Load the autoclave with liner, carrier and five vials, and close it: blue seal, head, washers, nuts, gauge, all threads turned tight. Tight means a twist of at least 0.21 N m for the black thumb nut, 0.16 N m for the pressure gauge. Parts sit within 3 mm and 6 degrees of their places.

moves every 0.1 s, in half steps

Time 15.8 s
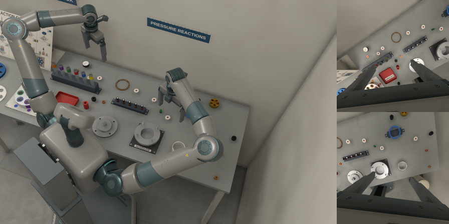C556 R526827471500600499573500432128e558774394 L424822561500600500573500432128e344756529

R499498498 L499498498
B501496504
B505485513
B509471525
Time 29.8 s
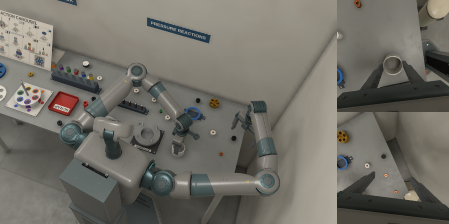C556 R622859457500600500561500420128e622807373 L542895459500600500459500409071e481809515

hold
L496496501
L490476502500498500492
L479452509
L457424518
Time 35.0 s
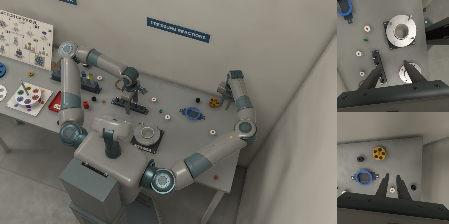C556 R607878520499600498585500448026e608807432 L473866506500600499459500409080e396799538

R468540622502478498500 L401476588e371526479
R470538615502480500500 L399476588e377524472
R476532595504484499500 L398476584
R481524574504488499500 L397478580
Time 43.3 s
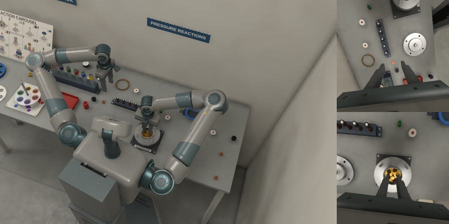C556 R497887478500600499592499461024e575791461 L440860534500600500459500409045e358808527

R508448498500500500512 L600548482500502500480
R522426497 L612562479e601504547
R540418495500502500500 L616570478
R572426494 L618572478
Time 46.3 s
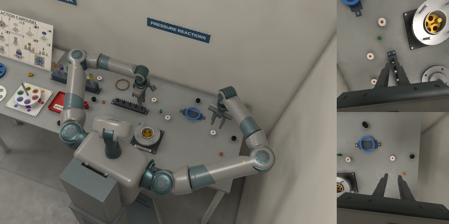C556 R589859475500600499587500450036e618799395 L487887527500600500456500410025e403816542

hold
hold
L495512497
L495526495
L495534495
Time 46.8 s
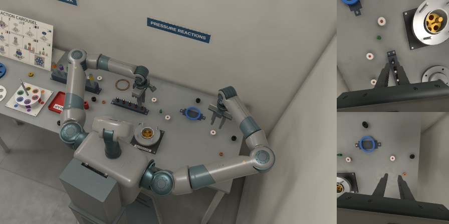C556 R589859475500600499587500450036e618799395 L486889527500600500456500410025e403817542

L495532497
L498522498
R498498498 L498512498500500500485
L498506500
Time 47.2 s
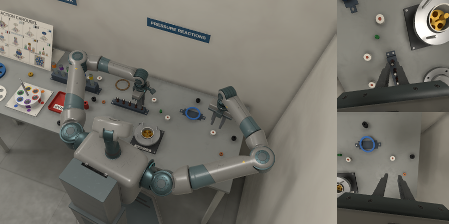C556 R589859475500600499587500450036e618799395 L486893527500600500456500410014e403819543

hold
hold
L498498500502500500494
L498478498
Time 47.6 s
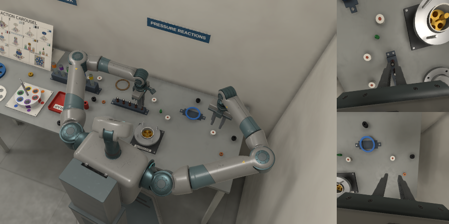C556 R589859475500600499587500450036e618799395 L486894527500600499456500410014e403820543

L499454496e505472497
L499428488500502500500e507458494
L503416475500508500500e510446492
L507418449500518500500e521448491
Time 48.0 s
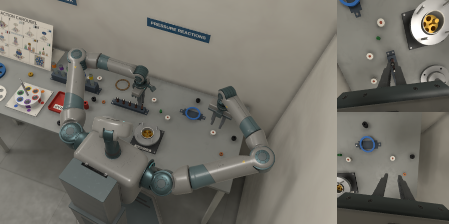C556 R589859475500600499587500450036e618798395 L486884525500600500455500411014e403813542

L512426424500526500500
L517432400498534500500
L518436387498538500500
L519440381498540500500
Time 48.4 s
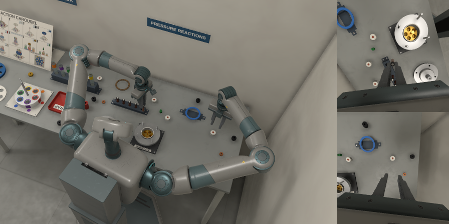C556 R589859475500600499587500450036e618799395 L489872511500600500440501420014e409805540

L517450382500540500500
L516476386498540500500
L516502396498536500500
L514524413498530500500
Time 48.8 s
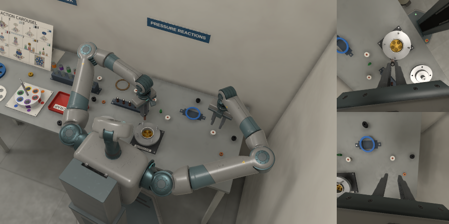C556 R589859475500600499587500450036e618799395 L492867492500600500424500435014e422800538

L510532434498522500500e556510496
L505524460500514500500
hold
hold
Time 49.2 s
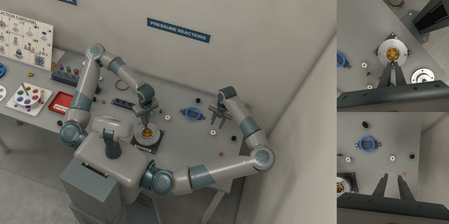C556 R589859475500600499587500450036e618798395 L494871483500600500417500444014e429800537

hold
hold
hold
L496502499
L493508497
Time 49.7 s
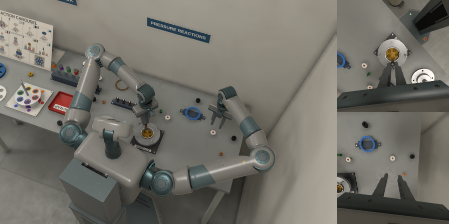C556 R589859475500600499587500450036e618799395 L494872483500600500417500444014e429801537

L493526497
L496542499
L496554499
L498556500
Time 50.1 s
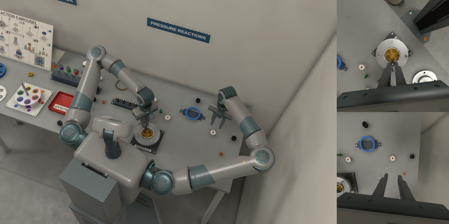C556 R589859475500600499587500450036e618799395 L493879483500600500417500444014e430805538

L498546498
L498536498
L498528498
L498526498
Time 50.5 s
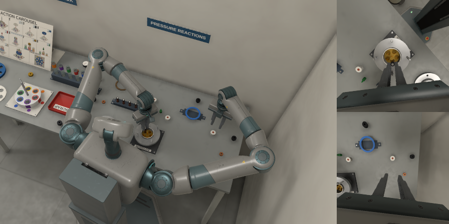C556 R589859475500600499587500450036e618799395 L493885483500600500417500444014e431810539

L498522498
L498518498
hold
hold
hold
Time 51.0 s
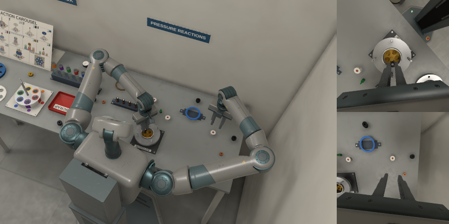C556 R589859475500600499587500450036e618798395 L493888483500600500417500444014e432812540

L498502500500500500510
L498498500500500500506
L496478501
L495452503500498500504
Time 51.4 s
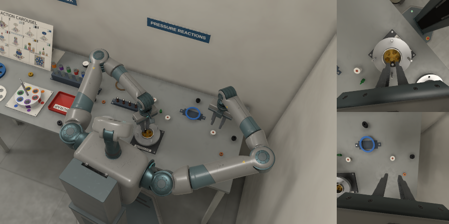C556 R589859475500600499587500450036e618799395 L493888483500600500417500444020e432812540

L491434516500492498500
L487432534500486500500
L478448560500476500500
L473472584500468500500e421488505
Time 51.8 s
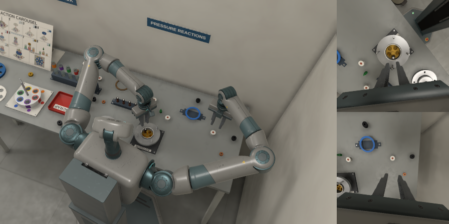C556 R589859475500600499587500450036e618799395 L492877488500600500421500438024e425806540

L467498601500460500500
L465516610500456500500
L463530613500454500500
L464536614500454500500
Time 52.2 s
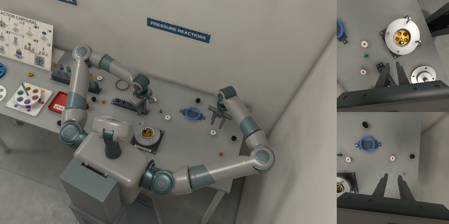C556 R589859475500600499587500450036e618799395 L487878506500600499439500421024e410808541

L463538611502456500500
L466536604502458500500
L470532587502464500500
L476524569502472500500
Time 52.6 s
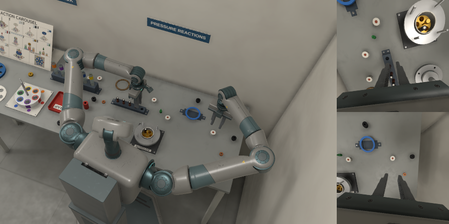C556 R589859475500600499587500450036e618799395 L481885524500600499460499408024e398814541

L485516542
L492508520502492500500
hold
hold
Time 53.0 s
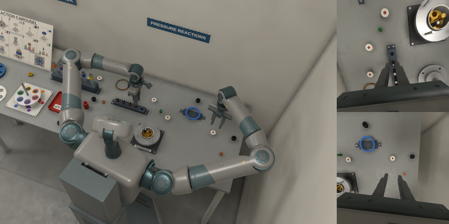C556 R589859475500600499587500450036e618799395 L480887529500600500467500406024e395816541

hold
L499512496
L501526496e509508502
L501534494
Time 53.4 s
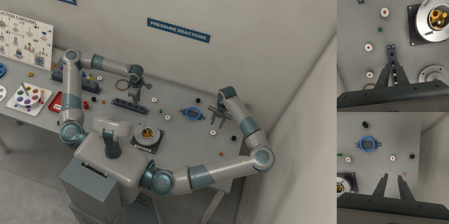C556 R589859475500600499587500450036e618799395 L480889529500600500467500406024e396817541

L501532496500500500500
L498522498
L498514498500500500485
hold
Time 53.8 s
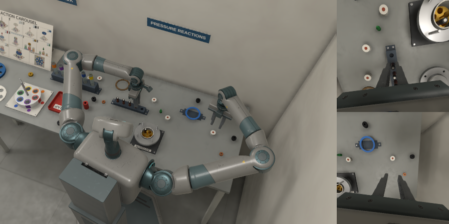C556 R589859475500600499587500450036e618798395 L480893529500600500467500406014e396818542

L498504498
hold
L500498500500500500494
L500478498
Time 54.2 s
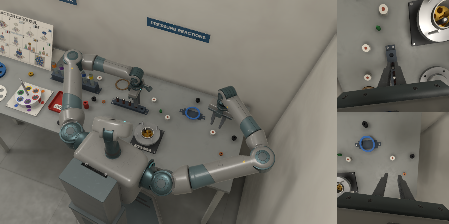C556 R589859475500600499587500450036e618798395 L480893528500600500467500406014e396818542

L500452498
L502424489
L507410478
L520414451
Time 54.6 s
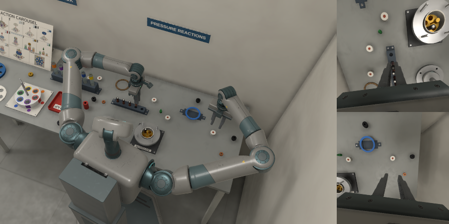C556 R589859475500600499587500450036e618798395 L481882527500600500467500406014e397813541

L531424426
L542436403e568446493
L548442391e582444490
L550448382e591444486
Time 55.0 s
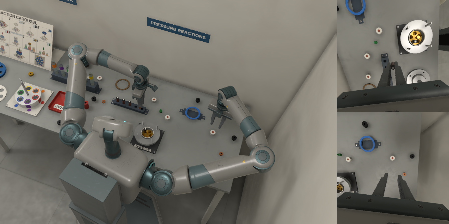C556 R589859475500600499587500450036e618799395 L488871511500600501467500406014e406804540

L551452380
L551464378
L551480380
L548506385
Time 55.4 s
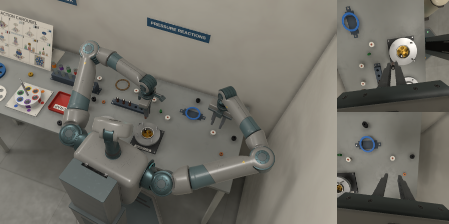C556 R589859475500600499587500450036e618799395 L497865491500600501467501406014e424795536

L544526394
L536534412
L526530431
L515518458
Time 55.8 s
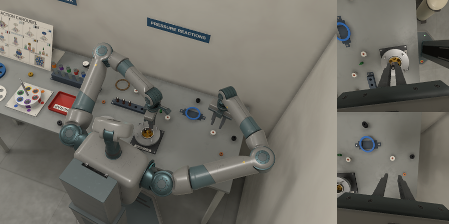C556 R589859475500600499587500450036e618799395 L503871477500600500467500406014e440795533

hold
hold
L498500498
hold
hold
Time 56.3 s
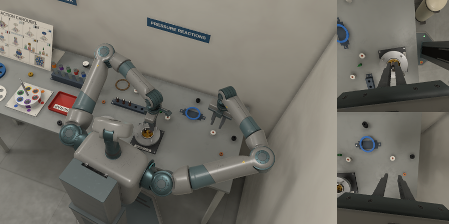C556 R589859475500600499587500450036e618799395 L504871475500600500467500406014e442795532

L498502498e500498500
L498508498
L498524500
L496542501
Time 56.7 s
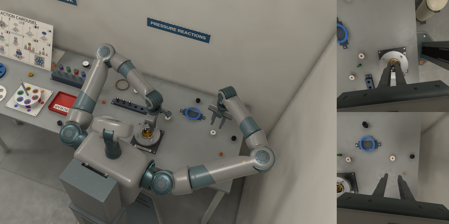C556 R589859475500600499587500450036e618799395 L504874475500600500467500406014e443795532

L496556501
L498558498
L498548498
L498534498
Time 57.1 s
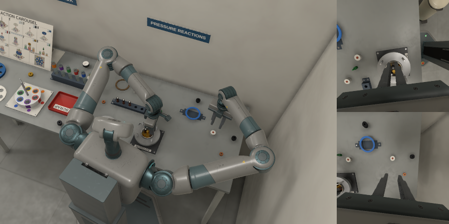C556 R589859475500600499587500450036e618799395 L504883475500600500467500406014e444801534

L498526498
L498524498
L498522498
L498520498
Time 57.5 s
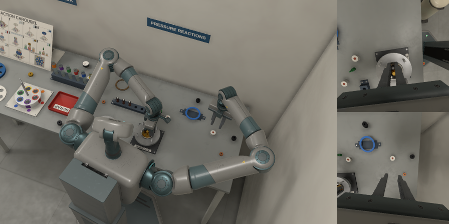C556 R589859475500600499587500450036e618799395 L504887475500600500467500406014e445804534

hold
L498506498
hold
hold
L498504498500500500510
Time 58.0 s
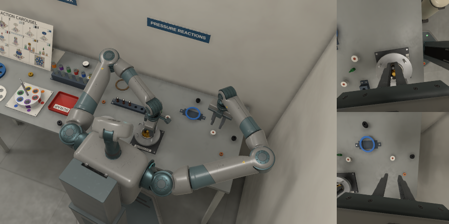C556 R589859475500600499587500450036e618799395 L504888475500600500467500406014e446805534

L498500498500500500506
L496480501
L495454503500500498504
L488434513500498498500
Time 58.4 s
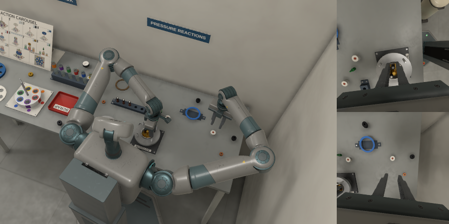C556 R589859475500600499587500450036e618799395 L504885475500600500467500406024e445804534

L479430527
L466440551500498500500e428468510
L452458570500496500500
L440478589500496500500
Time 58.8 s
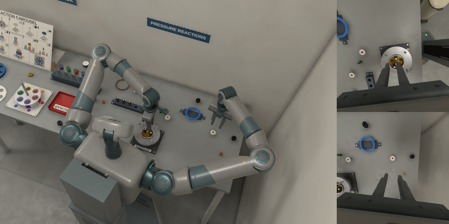C556 R589859475500600499587500450036e618799395 L500875482500600500468500405024e434798536

L432494601500494500500
L429508606500494500500
L428516608500494500500
L429524606500494502500
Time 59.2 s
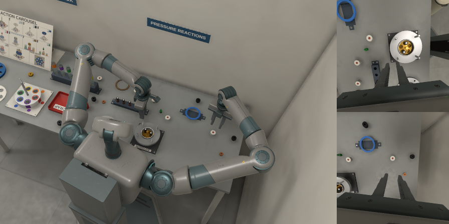C556 R589859475500600499587500450036e618799395 L490875497501600499471500404024e413803540

L429530606e393536505
L429534604502494502500
L431536603
L433534597502494500500
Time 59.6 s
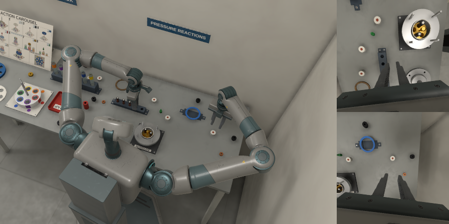C556 R589859475500600499587500450036e618798395 L477881518500600499474499403024e395809540

L440532589
L451526574502496500500
L462520558
L477512534
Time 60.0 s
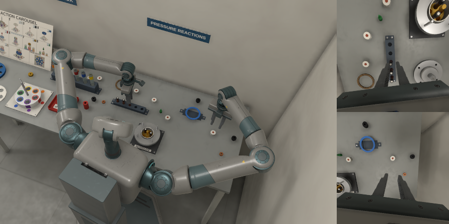C556 R589859475500600499587500450036e618798395 L468886531500600500476500403024e384814539

hold
hold
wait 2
L498498498
L498500498
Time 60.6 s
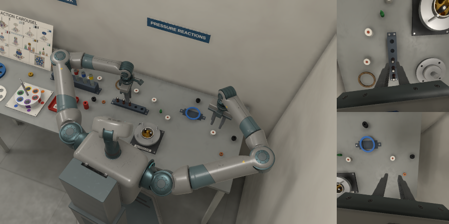C556 R589859475500600499587500450036e618798395 L467887533500600500476500403024e382815538

L500512498
L499526496
L499534496
L500532498e507510503
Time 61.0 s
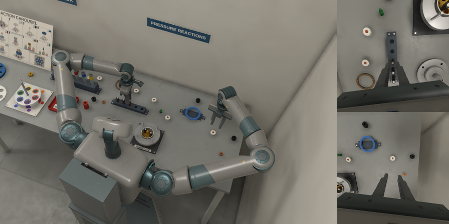C556 R589859475500600499587500450036e618798395 L467891533500600500476500403024e382817539

L500524498e507510503
L500514498500498500485e502502502
Le502506502
hold
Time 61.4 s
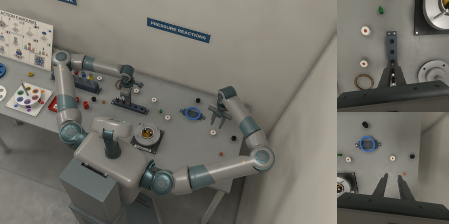C556 R589859475500600499587500450036e618799395 L467894533500600500477500403014e383818539

hold
L498496498500500500495
L498476498
L499450496
L504422489500498500500
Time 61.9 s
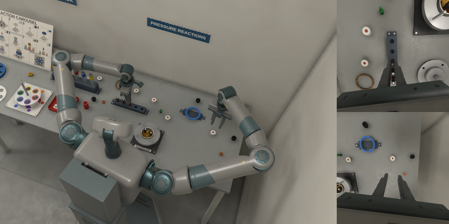C556 R589859475500600499587500450036e618799395 L467891533500600500477500403014e382817538

L509408475500494500500
L519414449500488500500e532446497
L531426419498480500500e547444500
L542442394498474500500e566444502
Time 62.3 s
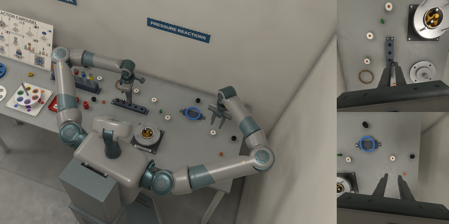C556 R589859475500600499587500450036e618799395 L469878528500600501481501402014e386808538

L547450381498470500500e580442501
L550454374500468500500
L549456370500466500500
L551464368498466500500
